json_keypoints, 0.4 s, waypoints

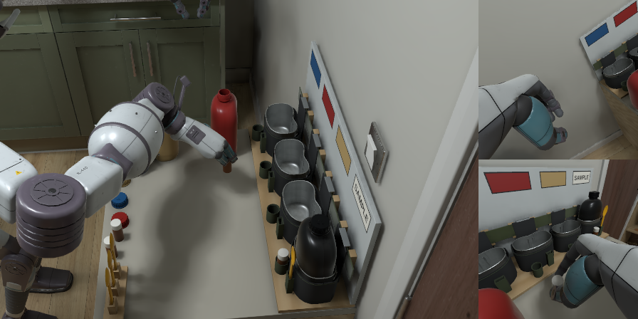R 753 -41 106, 38 38 -85, 71 -71 0, 8, tips 21 38 153, 24 78 155, 9 55 79. L 629 387 284, 15 2 -99, -98 -11 -15, 23, tips 21 -36 153, 29 -80 155, 5 -80 155. Base. Camera 817 -1060 1102, -2 71 -70, 100 4 1
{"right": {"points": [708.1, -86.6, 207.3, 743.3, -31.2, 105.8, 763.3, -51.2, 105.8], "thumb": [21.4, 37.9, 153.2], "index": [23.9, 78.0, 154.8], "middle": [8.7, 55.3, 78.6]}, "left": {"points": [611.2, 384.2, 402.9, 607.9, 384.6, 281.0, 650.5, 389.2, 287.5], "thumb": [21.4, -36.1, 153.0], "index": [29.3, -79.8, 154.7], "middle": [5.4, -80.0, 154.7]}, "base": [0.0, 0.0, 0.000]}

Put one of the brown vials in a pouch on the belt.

{"right": {"points": [742.7, -124.0, 224.9, 795.3, -87.5, 123.0, 804.1, -105.4, 123.1], "thumb": [22.2, 48.7, 149.8], "index": [25.5, 67.0, 151.7], "middle": [8.7, 55.5, 78.7]}, "left": {"points": [611.4, 384.3, 402.8, 608.0, 384.6, 280.9, 650.6, 389.2, 287.4], "thumb": [21.4, -36.0, 153.0], "index": [29.2, -80.5, 154.8], "middle": [5.5, -80.1, 154.6]}}
